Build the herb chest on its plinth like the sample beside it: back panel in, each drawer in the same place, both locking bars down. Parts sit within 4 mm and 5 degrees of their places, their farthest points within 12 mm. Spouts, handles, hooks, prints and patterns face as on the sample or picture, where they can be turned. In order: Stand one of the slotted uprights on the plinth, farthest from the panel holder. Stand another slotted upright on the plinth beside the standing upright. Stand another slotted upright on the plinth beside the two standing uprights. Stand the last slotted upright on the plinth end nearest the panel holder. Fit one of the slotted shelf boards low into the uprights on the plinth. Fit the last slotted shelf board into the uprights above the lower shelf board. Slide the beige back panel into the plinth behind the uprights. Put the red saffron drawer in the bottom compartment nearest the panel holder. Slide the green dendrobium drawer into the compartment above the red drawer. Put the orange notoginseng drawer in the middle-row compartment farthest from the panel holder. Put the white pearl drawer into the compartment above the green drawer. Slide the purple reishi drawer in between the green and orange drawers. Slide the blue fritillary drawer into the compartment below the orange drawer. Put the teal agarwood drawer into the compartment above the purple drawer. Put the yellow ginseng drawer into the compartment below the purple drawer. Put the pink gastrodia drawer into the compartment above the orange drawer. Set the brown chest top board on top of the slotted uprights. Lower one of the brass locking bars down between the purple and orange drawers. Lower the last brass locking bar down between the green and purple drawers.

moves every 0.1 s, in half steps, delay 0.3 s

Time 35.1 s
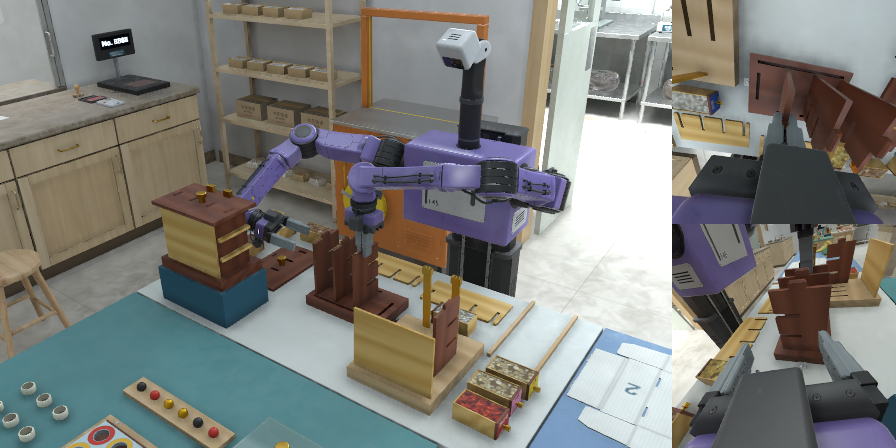C527 R473713660590525465464500407094e475663734 L518706621500600500421500562008e593639586

L499500498
L501498497
hold
hold
hold
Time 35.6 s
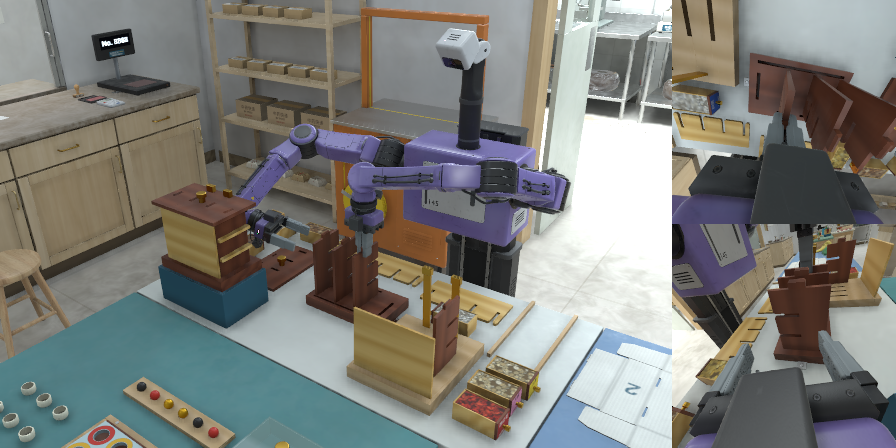C527 R473713659590525465464500407094e475664734 L518706621500600500421500562008e593639586

R498494496502506499500 L500498500500500500522
R497488495504514500500 L500496500
R494478489509526500500 L500480500
R493470486512536498500 L502462499
R491462482512544498500 L504436495
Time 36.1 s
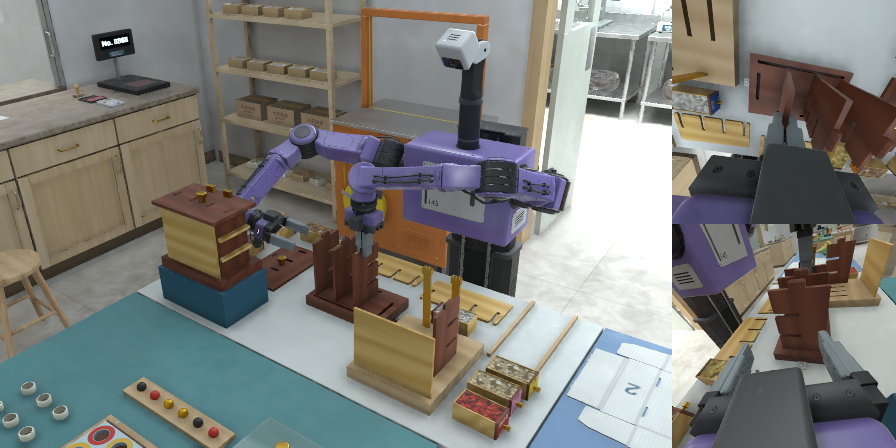C527 R473713659590525465464500407094e475664735 L518706621500600500421500562012e593639586

R489460483514546497500 L511424483
R488458481515548499500 L530438453
R486456482515548499500 L549462421
R486454482515548499500 L563486395
